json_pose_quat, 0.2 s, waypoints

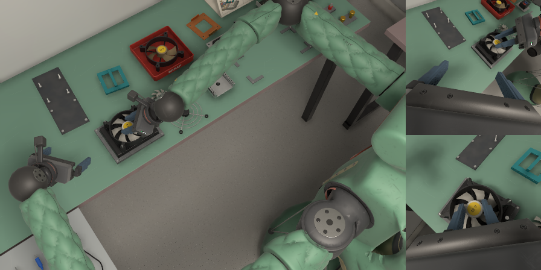R 727 396 859, 54 42 -73, 62 -79 0, 38. L 710 609 957, 37 -60 -71, -85 -53 0, 110. Base. Camera 75 711 2127, 32 -33 -89, -68 -73 2
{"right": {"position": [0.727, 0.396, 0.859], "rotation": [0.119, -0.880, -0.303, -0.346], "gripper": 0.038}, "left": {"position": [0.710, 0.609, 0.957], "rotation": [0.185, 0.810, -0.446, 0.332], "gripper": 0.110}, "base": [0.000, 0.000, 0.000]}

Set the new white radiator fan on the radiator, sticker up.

{"right": {"position": [0.728, 0.396, 0.859], "rotation": [0.118, -0.881, -0.304, -0.344], "gripper": 0.054}, "left": {"position": [0.710, 0.609, 0.958]}, "base": [0.000, 0.000, -0.001]}
